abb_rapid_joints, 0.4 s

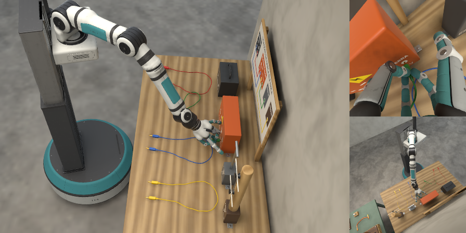R joints 46 79 65 101 21 55, 666 -496 69, 68 -19 -71, -68 19 -70, 4, tips 0 -4 137, 89 -29 145, 12 6 142, -12 6 142, -89 -28 145. Torso joints 874. Base. Camera 148 -1458 1600, 18 59 -79, 97 -24 5
MoveAbsJ [45.9,78.8,65.0,101.4,21.3,55.2], vmax, fine, tool0;
g_MoveTo 4.3;
Set_thumb [0.0,-3.7,137.1];
Set_index [88.6,-28.9,145.5];
Set_middle [11.9,6.1,141.7];
Set_ring [-12.0,5.7,141.6];
Set_little [-89.0,-28.3,144.9];
Set_torso [874.2];
Set_base [0.0,0.0,0.0];

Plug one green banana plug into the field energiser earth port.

MoveAbsJ [46.8,77.5,69.4,115.2,25.3,41.2], vmax, fine, tool0;
g_MoveTo 4.0;
Set_thumb [0.0,-4.6,136.9];
Set_index [88.5,-29.0,145.6];
Set_middle [12.1,7.0,141.7];
Set_ring [-12.3,6.3,141.6];
Set_little [-89.2,-28.5,145.4];
Set_base [-0.1,-0.1,0.0];
